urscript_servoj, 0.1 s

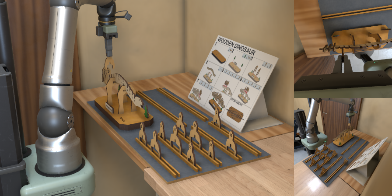R joints -50 17 -1 85 0 77 51, 372 385 239, 0 0 -100, -5 -100 0, 5. Torso joints 514. Base. Camera -283 -1441 750, 38 86 -34, 91 -42 -3
servoj([-0.8704, 0.3039, -0.0173, 1.4913, 0.0083, 1.3481, 0.8979])
rq_move(243)
set_torso([0.514])
set_base([0.000, 0.000, 0.0000])

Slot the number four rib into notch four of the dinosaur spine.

servoj([-0.8744, 0.3487, -0.0063, 1.5100, -0.0010, 1.2791, 0.8751])
rq_move(255)
